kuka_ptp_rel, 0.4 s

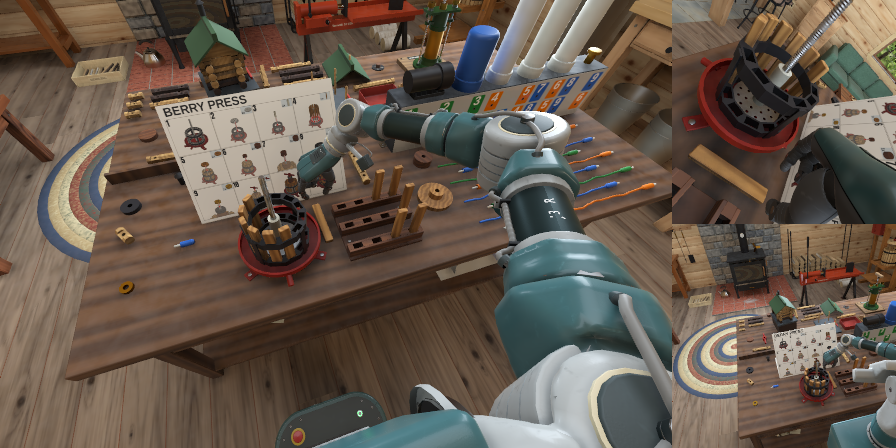R joints 80 37 -99 66 125 -57 -79, 610 -118 77, 6 0 -100, -3 100 0, 22, tips 15 21 124, 15 73 126, 6 44 74, -10 40 66, -22 39 59. Torso joints 721. Base. Camera 124 -25 632, 55 -17 -82, -29 -96 0

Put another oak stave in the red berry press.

PTP_REL {A1 -3.21, A2 -4.08, A3 1.29, A4 -8.22, A5 1.42, A6 -3.34, A7 -3.13}
GRIP(23.0)
